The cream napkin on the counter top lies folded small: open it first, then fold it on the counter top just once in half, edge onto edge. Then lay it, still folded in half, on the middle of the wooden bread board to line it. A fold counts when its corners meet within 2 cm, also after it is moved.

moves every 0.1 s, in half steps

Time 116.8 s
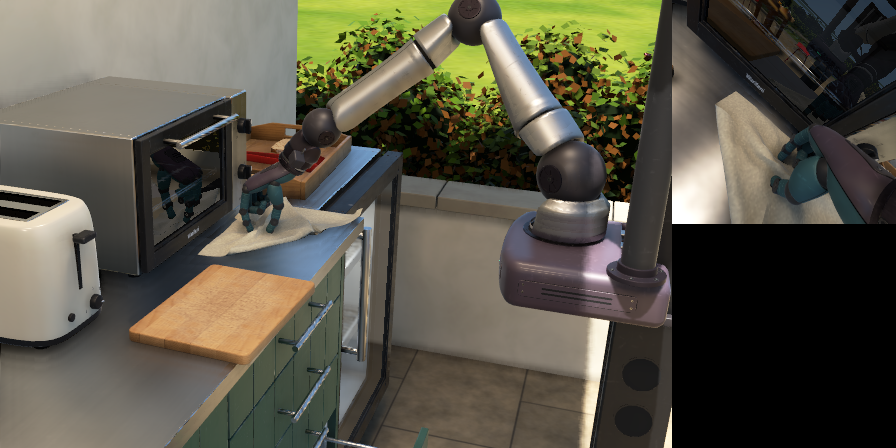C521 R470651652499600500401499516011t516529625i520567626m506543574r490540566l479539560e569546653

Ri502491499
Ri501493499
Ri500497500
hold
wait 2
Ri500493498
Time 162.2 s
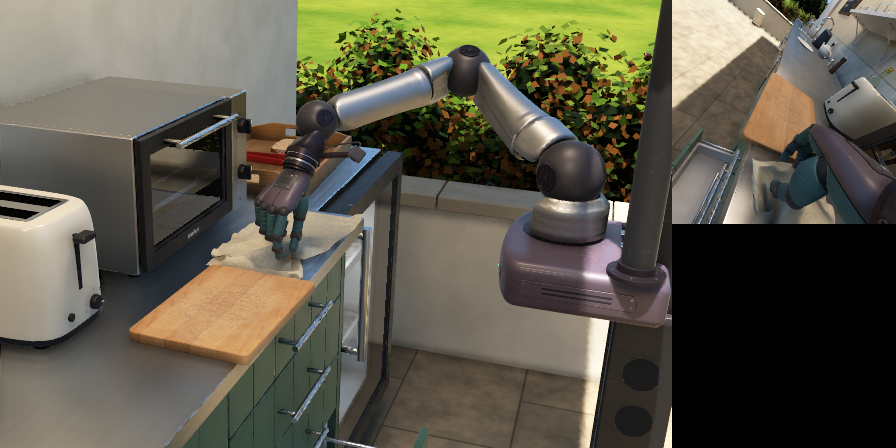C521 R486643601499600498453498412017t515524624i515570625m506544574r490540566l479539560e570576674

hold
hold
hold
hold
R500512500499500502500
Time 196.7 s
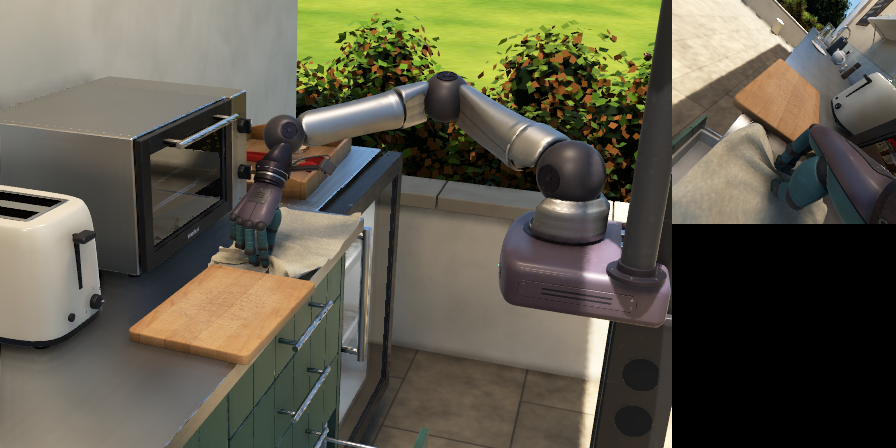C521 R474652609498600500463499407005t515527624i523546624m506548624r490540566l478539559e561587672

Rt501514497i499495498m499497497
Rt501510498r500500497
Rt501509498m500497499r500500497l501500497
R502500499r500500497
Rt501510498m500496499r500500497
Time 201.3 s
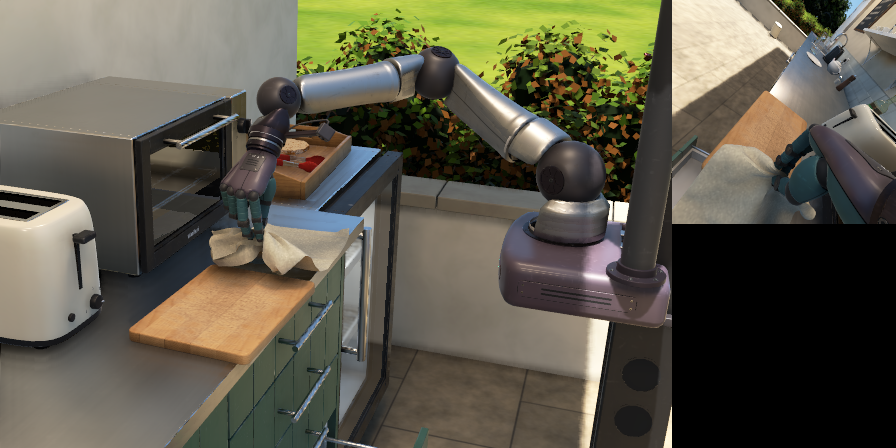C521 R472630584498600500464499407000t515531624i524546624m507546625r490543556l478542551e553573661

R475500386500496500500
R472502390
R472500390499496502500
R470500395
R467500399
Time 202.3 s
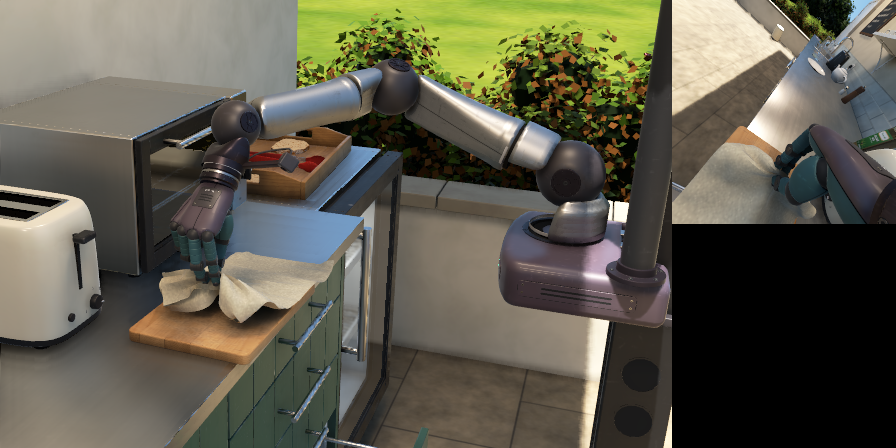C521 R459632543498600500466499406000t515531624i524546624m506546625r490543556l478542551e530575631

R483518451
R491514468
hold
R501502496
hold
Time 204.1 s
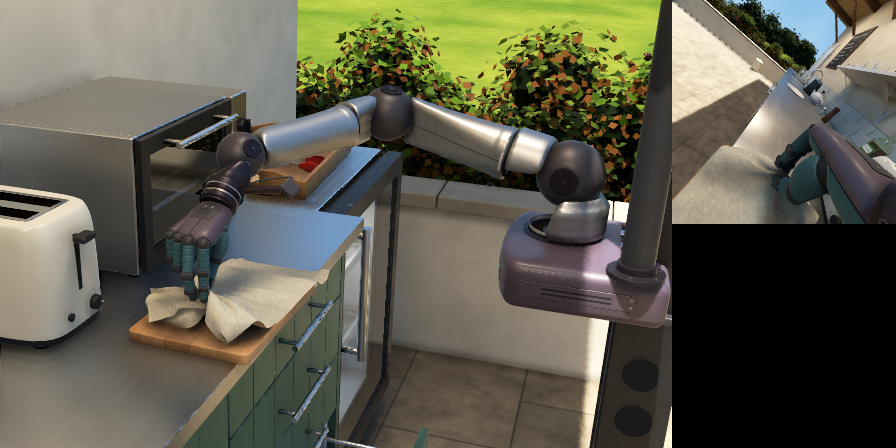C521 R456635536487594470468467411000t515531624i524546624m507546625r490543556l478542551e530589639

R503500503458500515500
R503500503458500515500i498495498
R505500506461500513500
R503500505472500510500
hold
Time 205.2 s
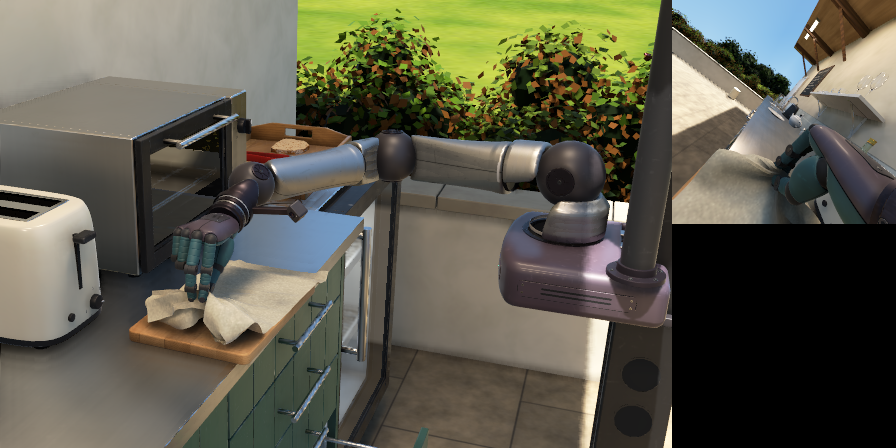C521 R456634535479582446473442423000t515531624i524546624m507546625r490543556l478542551e534611648

R505468510
R507462512
R507466512
hold
R503488503
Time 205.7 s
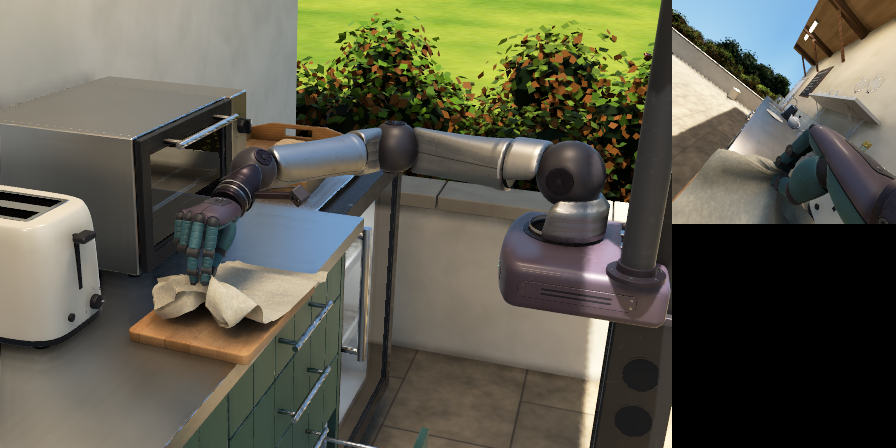C521 R457628537479582446473442423000t515531624i524546624m507546625r490543556l478542551e535608649

hold
R502496501
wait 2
R505506510
R508516521
R512520531
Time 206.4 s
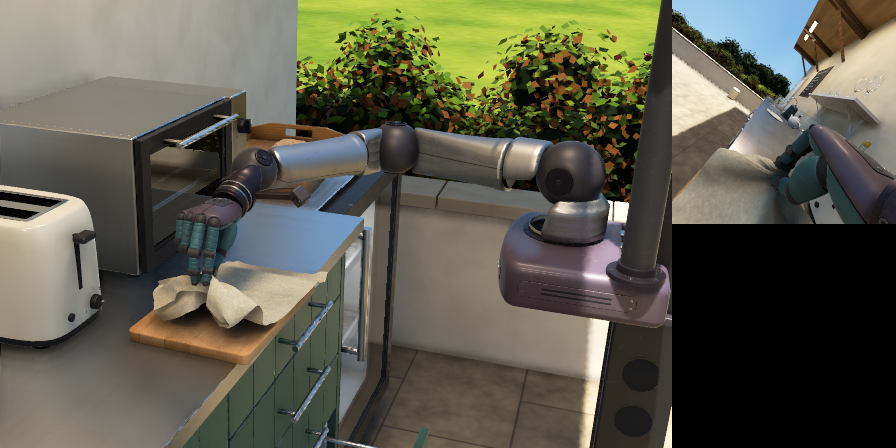C521 R457630539479582446473442423000t515531624i524546624m507546625r490543556l478542551e535608650

R513520535
R514518537
R514518537
R514518537e520524523
R513516535e521528521
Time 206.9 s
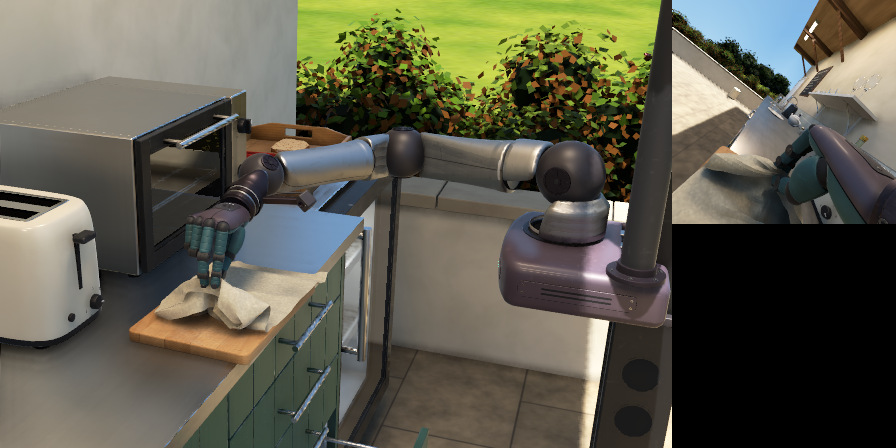C521 R459633545479582446473442423000t515531624i524546624m507546625r490543556l478542551e540612655

R509510526e514518515
R506504514e510510509
hold
hold
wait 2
R500508494
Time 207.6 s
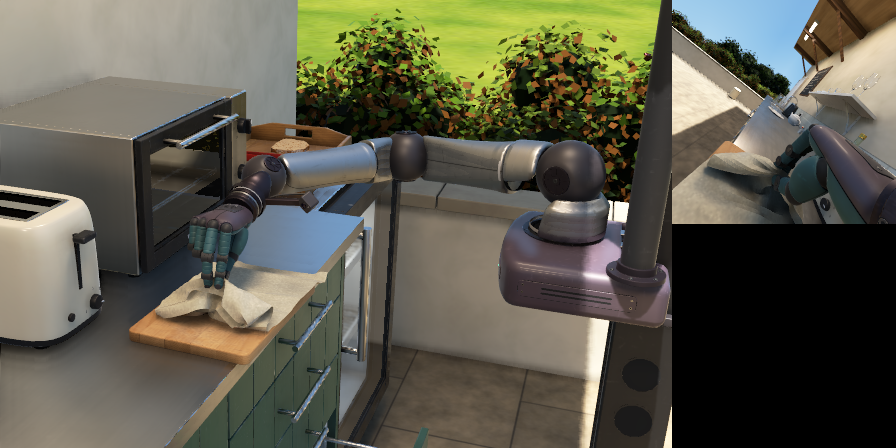C521 R460635548479582446473442423000t515531624i524546624m507546625r490543556l478542551e542614657

R498518487
R495524480
R495524476
R493520473504500499500
R493516469509500497500
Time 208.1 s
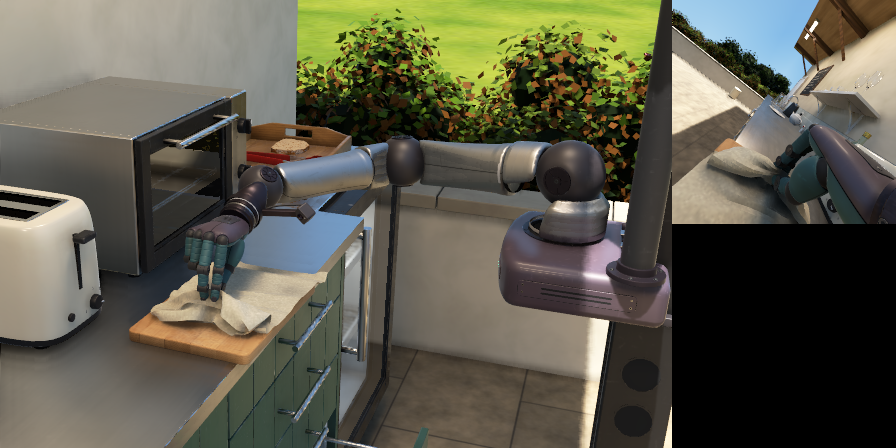C521 R459639545479582446473442423000t515531624i524546624m507546625r490543556l478542551e539616654

R491512466512500495500
R490508464512500495500
R490508464512502495500
R491506466511502497500
R495504476509500498500
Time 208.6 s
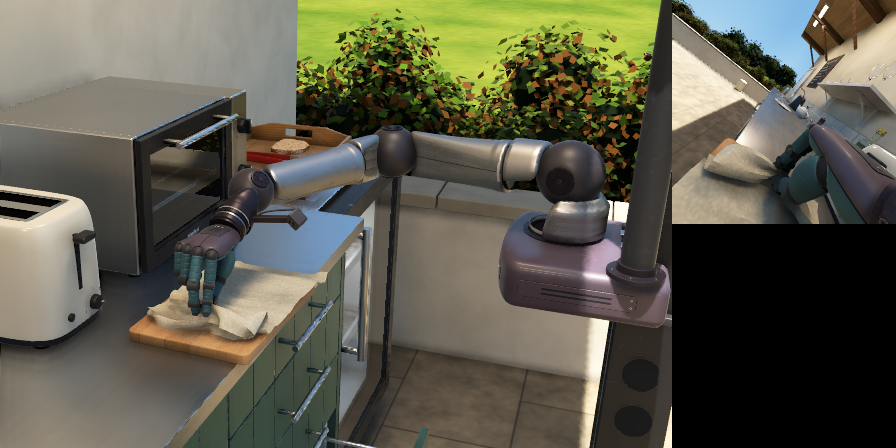C521 R457642538482587453471450419000t515531624i524546624m507546625r490543556l478542551e534609647

hold
hold
hold
R502502501511500497500
R502508499521500494500
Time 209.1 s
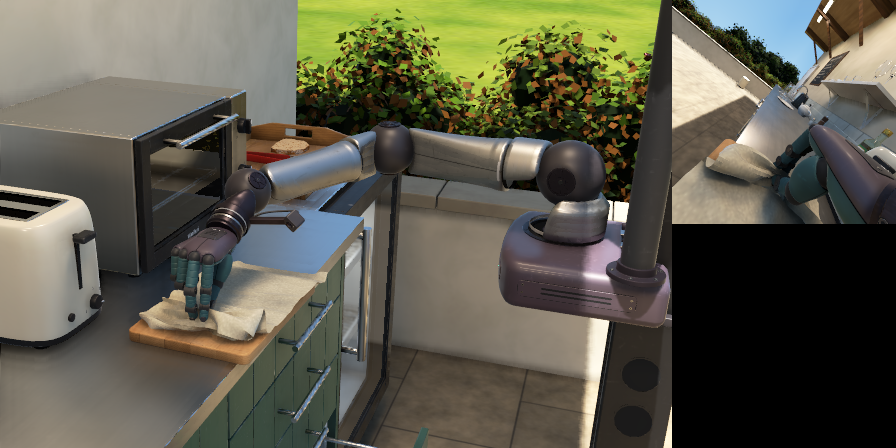C521 R456642536482588455471452417000t515531624i524546624m507546625r490543556l478542551e532606645

R502512499530500490500
R502514499531500488500
R501512502523500492500
R503512505
R506508514e503500505
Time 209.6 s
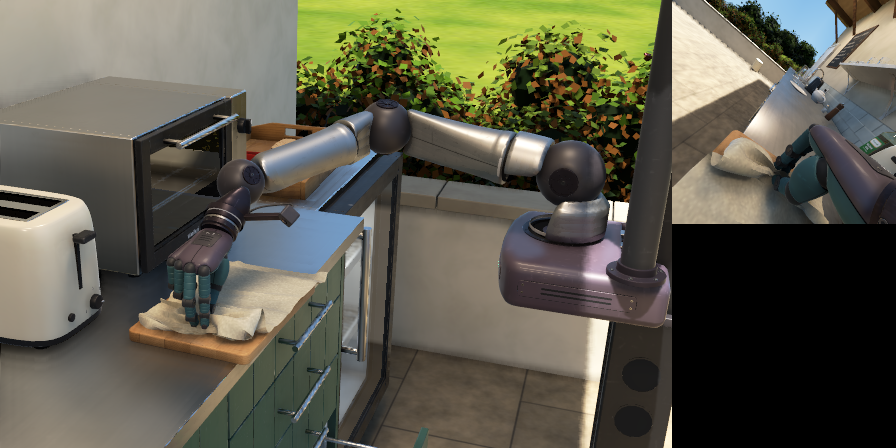C521 R456646536489595472468470410000t515531624i524546624m507546625r490543556l478542551e530595640

R510504524e508508517
R512504531e512510524
R513504533e515506527
R515504536e515504527
R515504536e518504530
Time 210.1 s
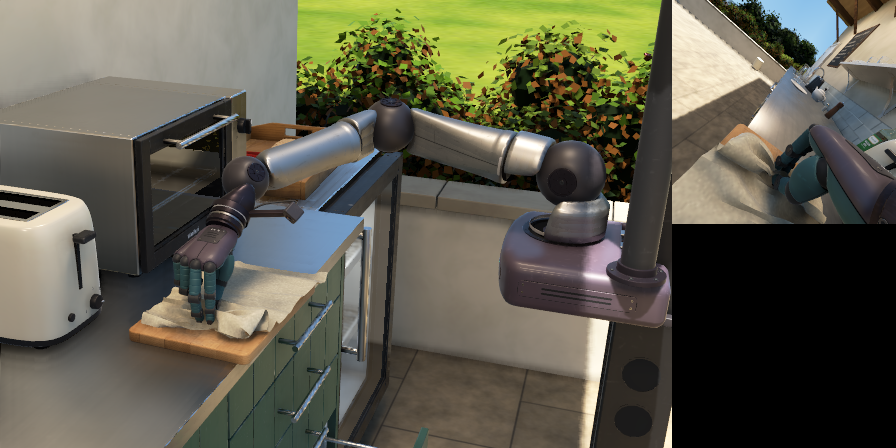C521 R458646541488595472468470410000t515532624i524546624m507546625r490543556l478542551e532595644

R514504537e518506530
R515504534500500500500e517506528
R511504526e513504520
Re505506510
hold
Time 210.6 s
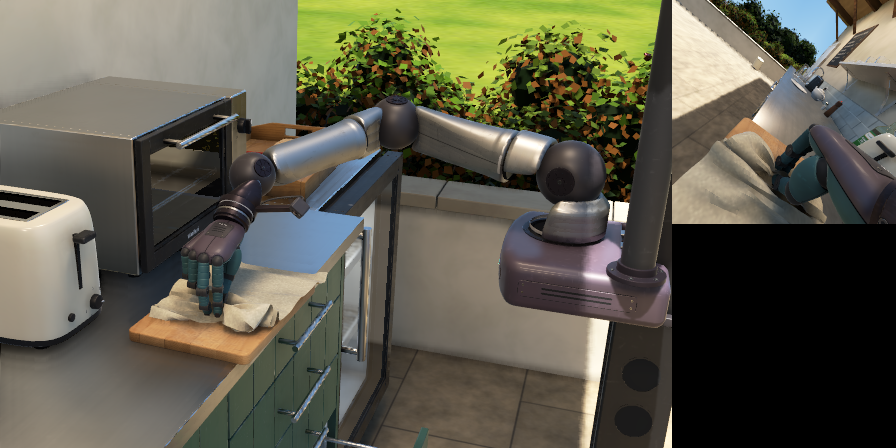C521 R460646547488595473468470410000t515532624i524546624m507546625r490543556l478542551e535595648

hold
hold
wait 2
R502504501511500497500
R502506499521500492500
R501506496530500490500
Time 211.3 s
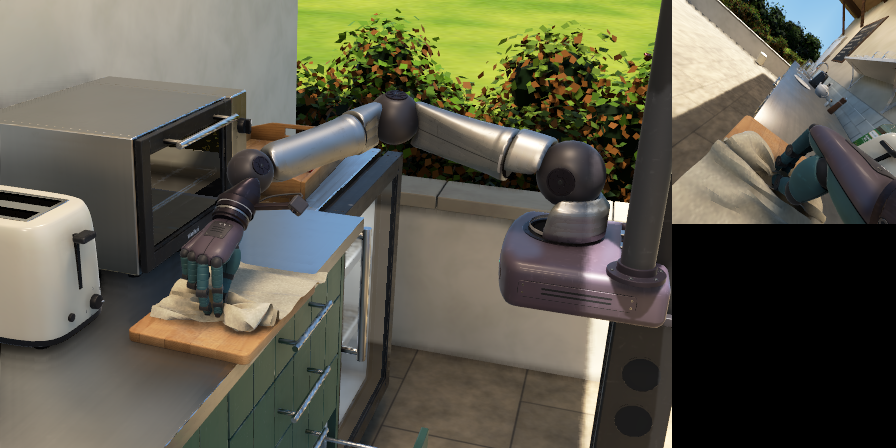C521 R460646547491597479467477408000t515532624i524546624m507546625r490543556l478542551e534593646

R502506494533500489500
R500506494535500487500
R501506496533500489500
R501504496525500493500
R502502501514500496500
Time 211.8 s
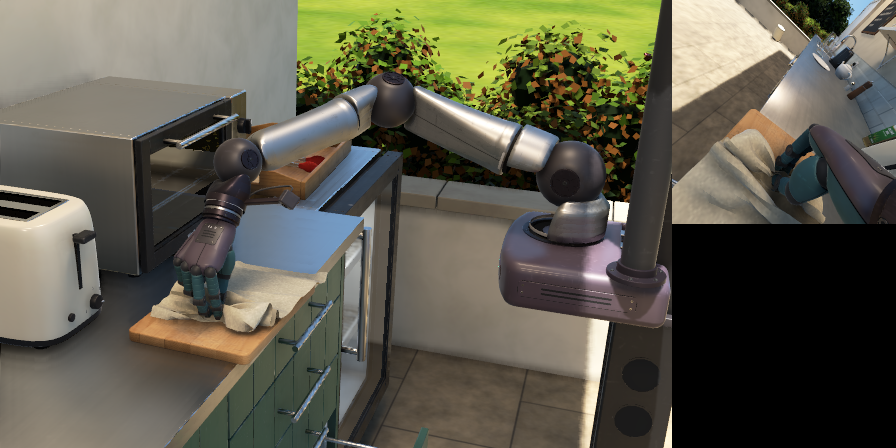C521 R460647546498600500467499406000t515531624i524546624m507546625r490543556l478542551e530582635

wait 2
R504502501
hold
Ri500502501m500503500
hold
Ri500502501
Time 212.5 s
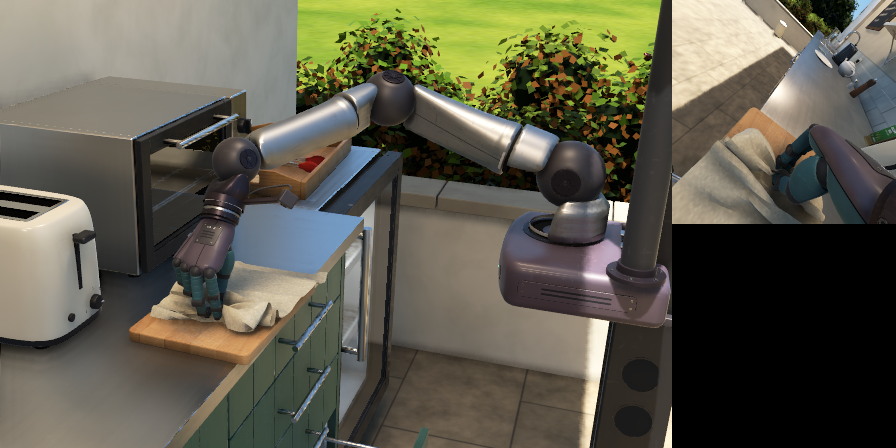C521 R460647547498600501466501406000t515533624i524548625m507549625r490543556l478542551e530581633

Ri500502501m500503500
Ri500502501
Ri500502501m500503500
Ri500502501m499503500
Ri500502501
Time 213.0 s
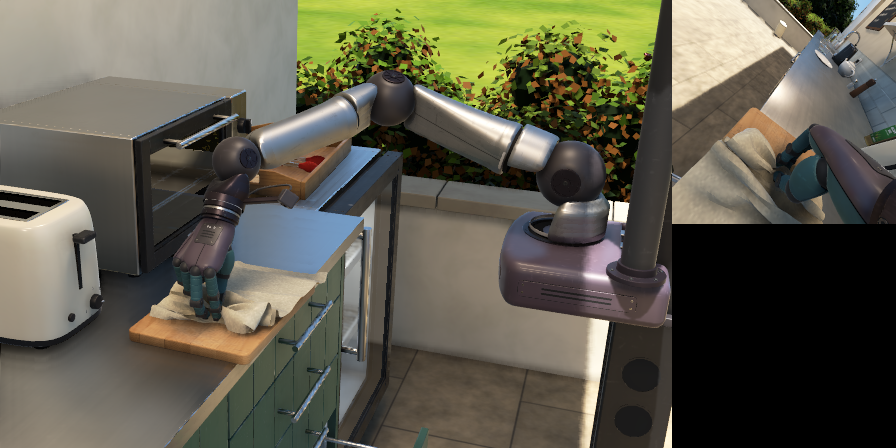C521 R460647547499600501466501406001t515536623i524551626m507554625r490543556l478542551e530581633

Rt501507498i500502501m499503500
Ri500502501m499503500
Ri500503501
Rm499503500
hold
Ri500503501m499503500
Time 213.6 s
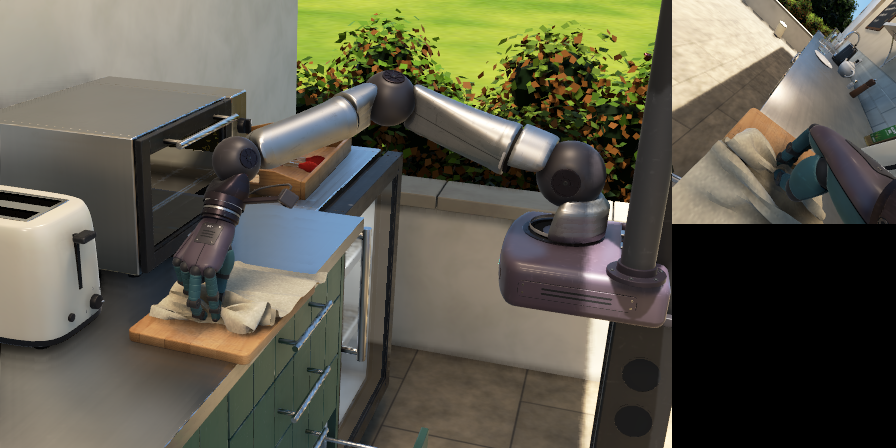C521 R460647547499600501466501406002t515539622i524553627m505559625r490543556l478542551e530581633

Rm500503500
hold
Ri499503501m500503500
Rm500503500
Rm500503500
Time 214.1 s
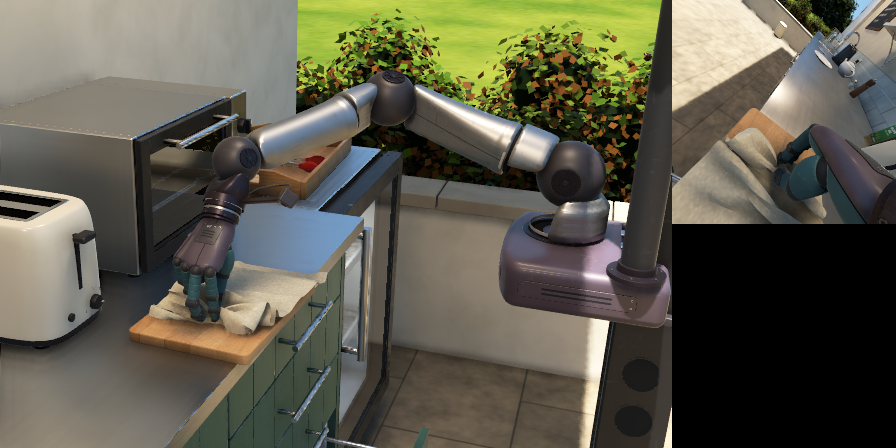C521 R460647547499600501466500406004t515540622i523555627m504563625r490543556l478542551e530581633

Rm500503500
Ri499503500m500504500
hold
Rm500504501
Rm500504501
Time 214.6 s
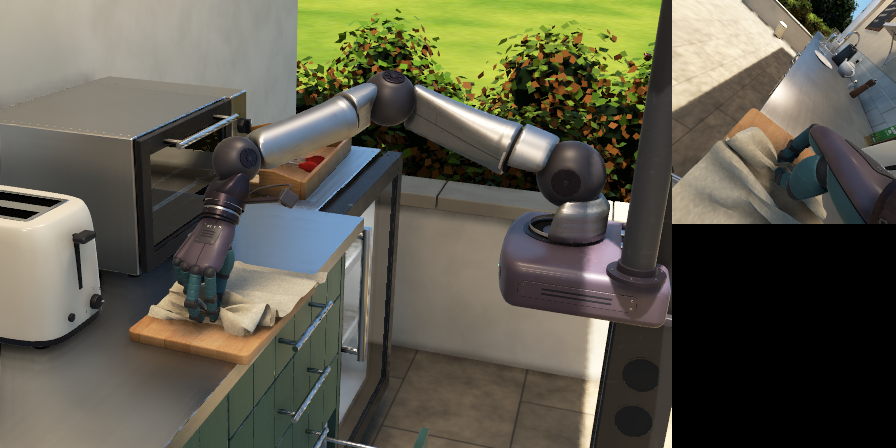C521 R460647547499600501466500406006t515541622i522556627m504568625r490543556l478542551e530581633

Ri499503500m500504501
Rm500504500
Rm500504500
Rm500504500
Ri499502500m500504500
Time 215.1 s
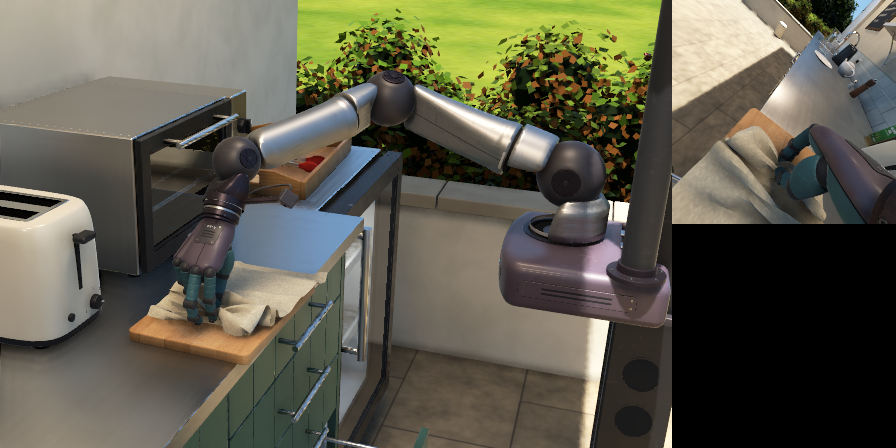C521 R460647547499600501466500406009t515542621i521558626m504575626r490543556l478542551e530581633

Rt500483503i503509499m502493499r500497510l501498509
R504498501t500471503i504518499m502499499
R504494501i505521498
R504490501t500486500i504520498r500500502l500500502
R502490501i501506500m500502500r500500501
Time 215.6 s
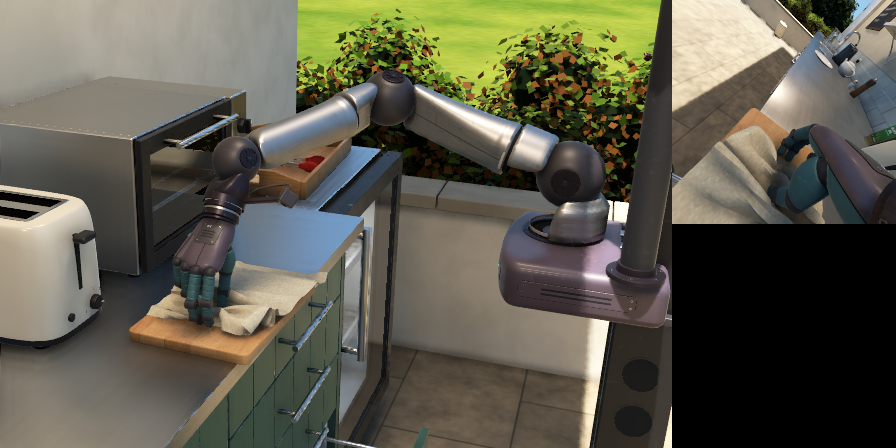C521 R460646547499600501467501406046t515515624i525578624m506574625r490540565l479539559e530580634

R502492501t500502500i499498501
R502492501t500503500i498494502
hold
R504492501e499506502
R504482501
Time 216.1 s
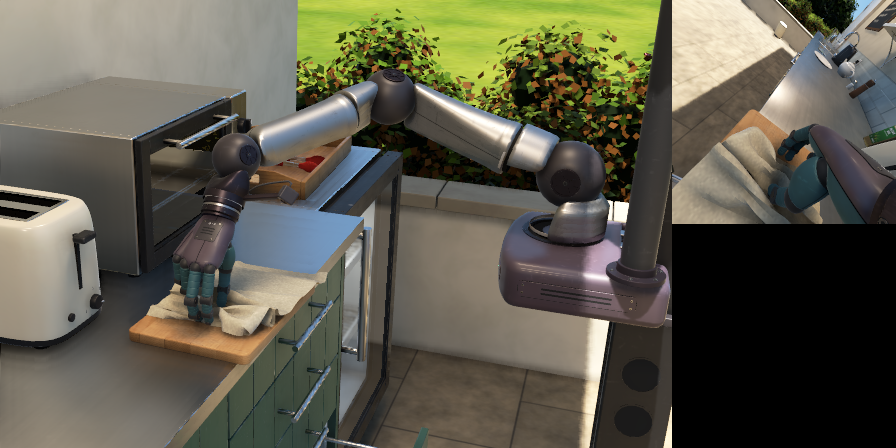C521 R460645547499600501467501406042t516518624i524576626m506575625r490540566l479539559e530580634

R503468503
R505458506
R505454510498500501500
R509456519488500505500
R512460531474500509500
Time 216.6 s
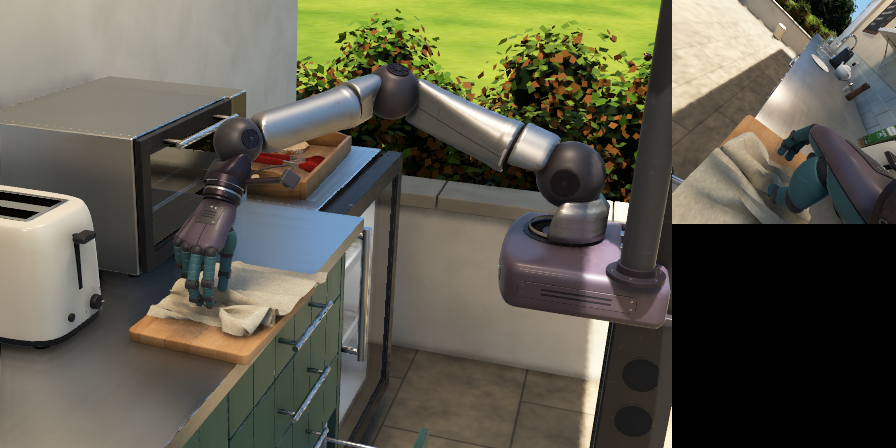C521 R460638548498600500467499406042t516518624i524575626m506575625r490540566l479539559e532577635

R515464540465500513500
R518468545461500513500
R515476534470500510500
hold
R505492506493500502500
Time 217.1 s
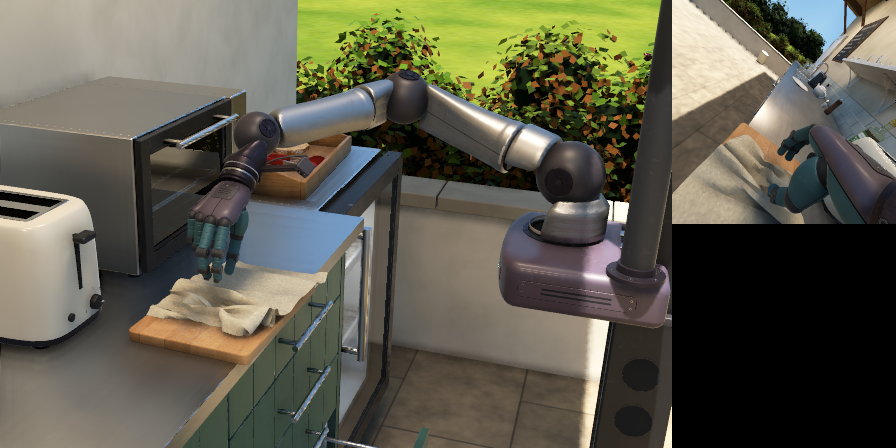C521 R462632554490597479467477408042t516518624i524575626m506575625r490540566l479539559e539584650

R504498501
hold
hold
Rt497485500i497513500m497493501
Rt497486502i497510501m498488496
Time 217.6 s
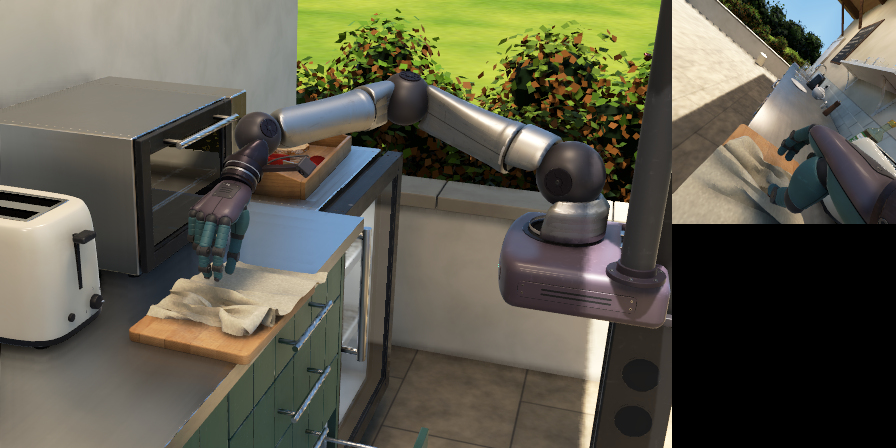C521 R463632554490597478468476409042t515518624i524575626m506575625r490540566l479539559e539584651

Rt497487501i497509500m499488496
Rt498490500i499504500m500488495
Rt497487498i500504500m500489494
Rt498488498m500489494
Rt498491498i500503500m501489493
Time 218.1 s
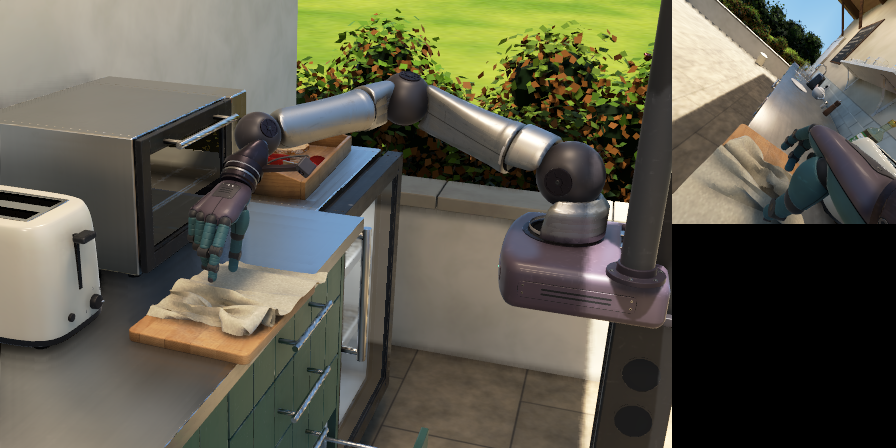C521 R463632554490597478467476409061t511496625i521589626m504556618r490540566l479539559e539584651

Ri500503500m501490493
Rm500491493
Rm500491492
Ri500502501m499492492
Rm500492491
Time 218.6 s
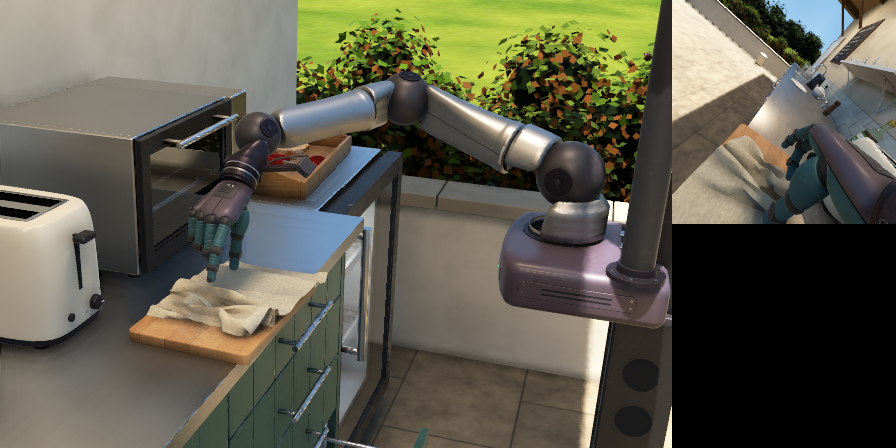C521 R463632554490597478467476409061t510490623i521593626m505540606r490540566l479539559e539584651

Ri500503500m501493491
Ri500506499m501493491
R502498501498508499500i500507499m501494491
R501498498499522498500i500505499m500496492e508472500
R499498496502536494500i500505499m500498494
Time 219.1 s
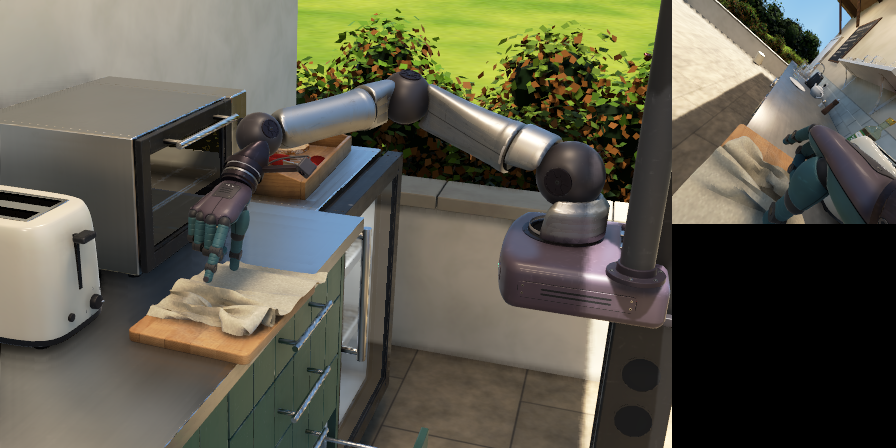C521 R462632554490597478464475410060t510490623i521601626m506530592r490540566l479539559e539583651

R500496492502546492500m500500495
R500496492504548493500m500500496
R500496492502548492500m500501496
R498498491502548494500m500501496
R498498491502548492500m500501496e525386414
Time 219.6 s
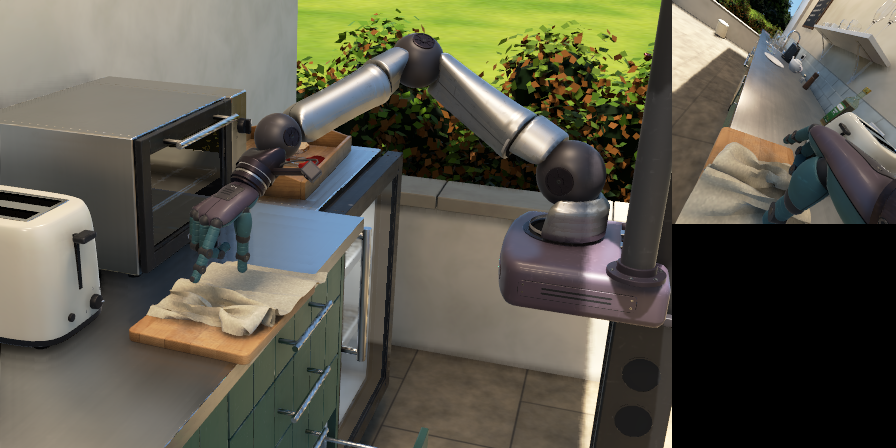C521 R462632552489598483436480426061t510490623i521602625m506530585r490540566l479539559e543563643

R498496493504550493500m500501496e529386396
R500496494504550493500m500501496
R500494494502550494500m500501496
R500494494502548494500m500502496
R497494495502548494500m500502497
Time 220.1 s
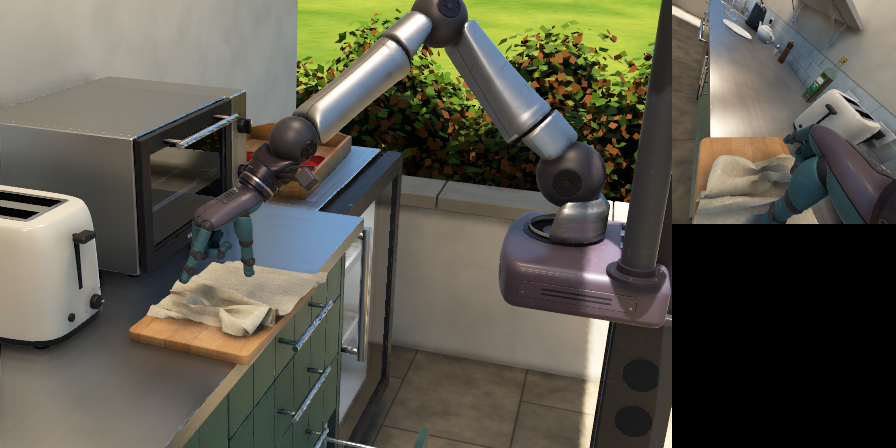C521 R461633551489599489414485452062t510490623i521602625m506532578r490540566l479539559e549542620

R497494495502548492500m500502497
R497494495502550492500m500502497
R497494495504550493500m500502497
R496494493504550495500m500502497
R496494493504550495500
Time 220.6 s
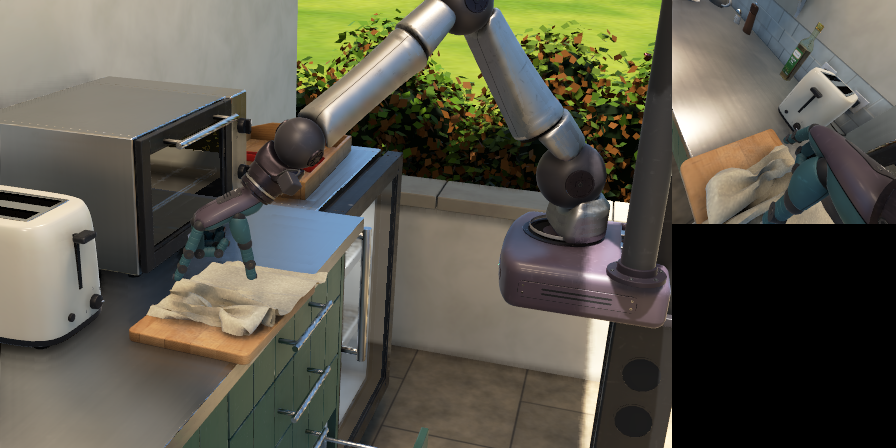C521 R460632549492599494402491483064t510490623i521603625m506535573r490540566l479539559e555534597

R498496493504550495500
R498496493502548494500
R498496493502548492500
R498498493502548492500
R498500493504548493500
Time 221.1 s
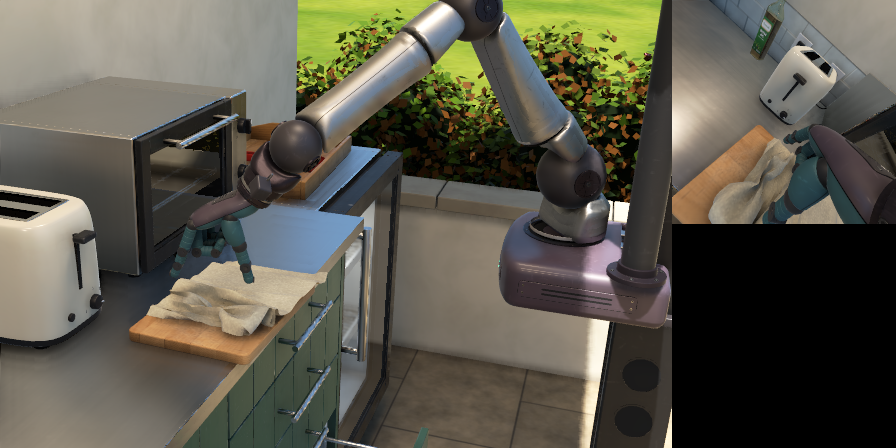C521 R459632548495600497402496517064t510490623i521603625m506536572r490540566l479539559e555535585

R498500493504548493500
R498508493504542493500
R498520491502532494500
R498536491
R499548489500508500500
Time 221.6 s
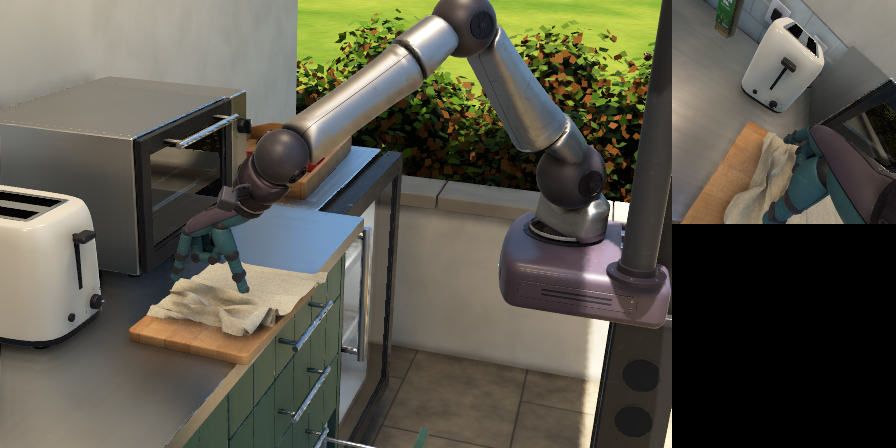C521 R458635546500600500410500543064t510490623i521603625m506536572r490540566l479539559e552540577

R500544492
R502530494
hold
R502502501500500500500
hold
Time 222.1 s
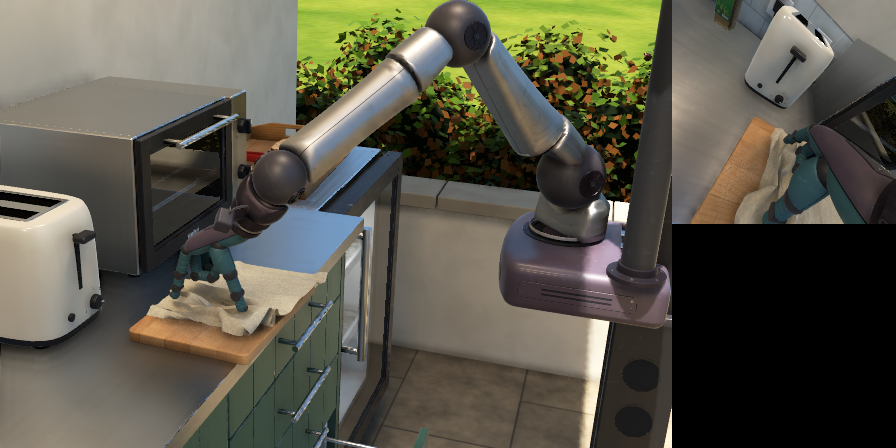C521 R458641545499600500410499544064t510490623i521603625m506536572r490540566l479539559e550543575

hold
R499502496501510502500
R499506489501516504500e489518480
R500512487501516502500
R500518492501512502500
R502522499
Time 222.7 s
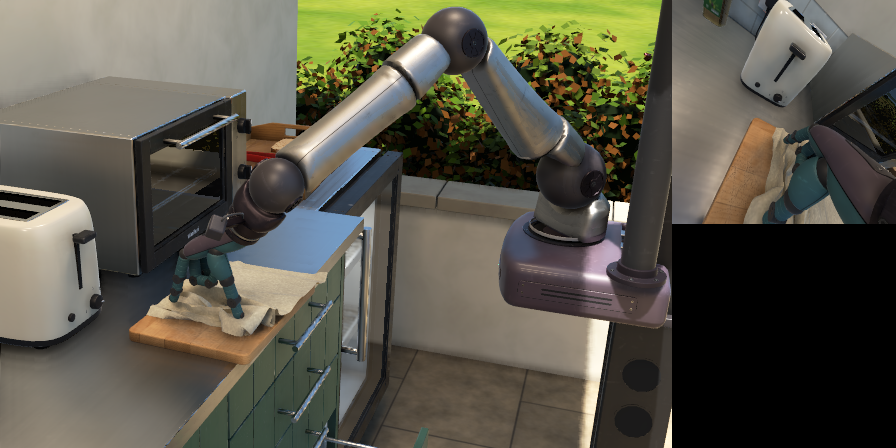C521 R457642543498600501414498551064t510490623i521603625m506536572r490540566l479539559e548545572

R502524501
R501520502
R501514502
R503510503
R502508501
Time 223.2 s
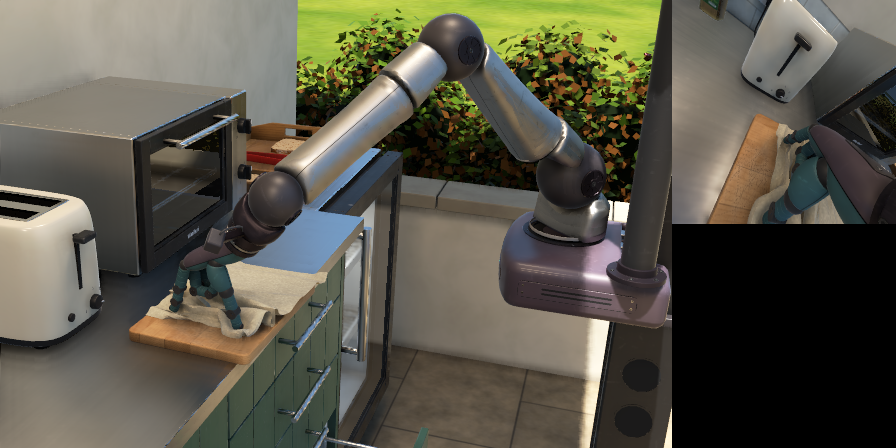C521 R457647543498600501414497552064t510490623i521603625m506536572r490540566l479539559e547547570

R502504494500498500500
R498502487500496500500
R495498480500494500500
R495498476500494500500
R495498476500494500500
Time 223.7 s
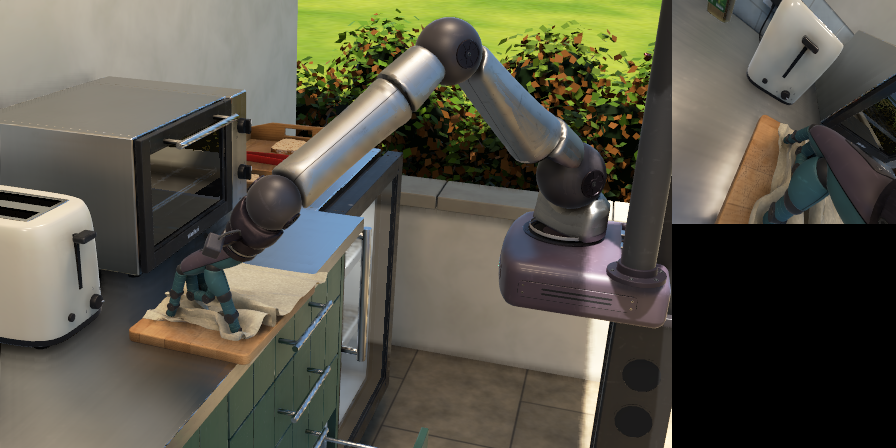C521 R456647541498600501413498549065t509489623i521603625m506536572r490540566l479539559e546549569

R496500478500494500500
R498500485
hold
R503498497
R502498499499500502500
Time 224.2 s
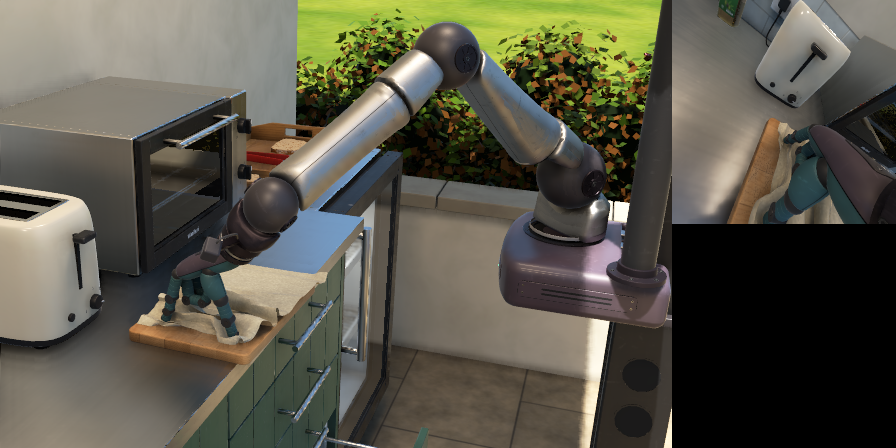C521 R456647538498600501412498547065t509489623i521603625m506536572r490540566l479539559e546550569

hold
hold
hold
R498498491500498500500
R495498480500496500500
R493500469500494500500
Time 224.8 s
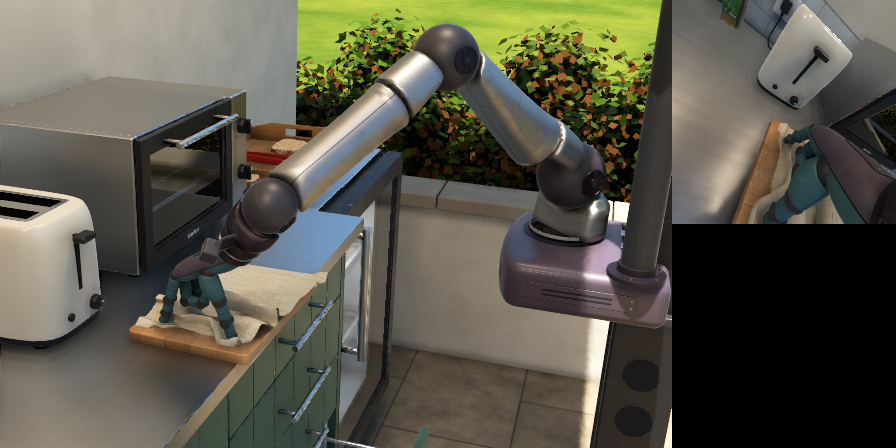C521 R455647536498600501411498546065t509489623i521603625m506536572r490540566l479539559e546551568

R493500467499492502500
R491500466499492502500
R493498469
R494498477500496500500
hold
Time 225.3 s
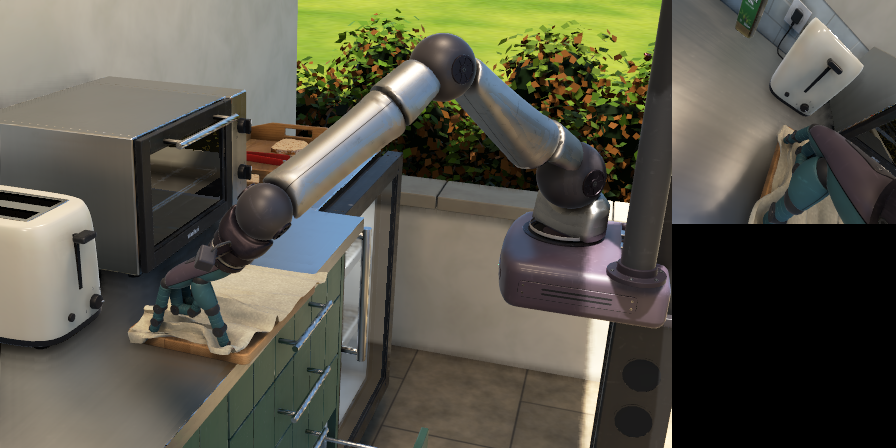C521 R453647529498600501409498542065t509489623i521603625m506536572r490540566l479539559e544554566

hold
hold
hold
R502482501
R502466501
R504456501499496502500
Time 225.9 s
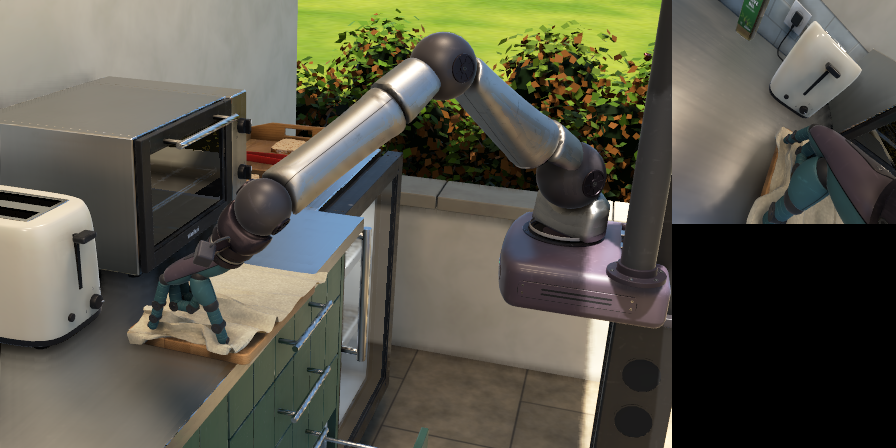C521 R453645529498600501409498542065t509489623i521603625m506536572r490540566l479539559e544553566

R503456503500490500500
R505466506500478500500
R504476507500466500500
R505484510500458500500
R506488508500452500500
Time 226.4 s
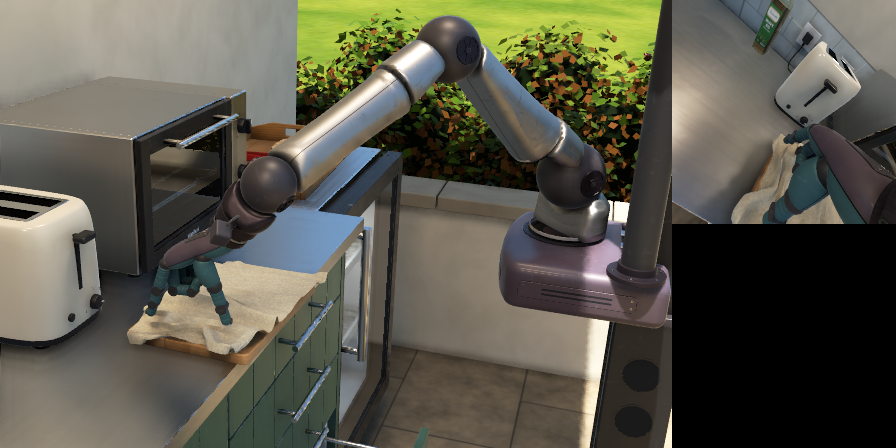C521 R453639530498600501403498524065t509489623i521603625m506536572r490540566l479539559e546548571

R506490508500452500500e494482555
R506492508500450500500
R505492510500452500500
R505490510500452500500
R505492510501452498500
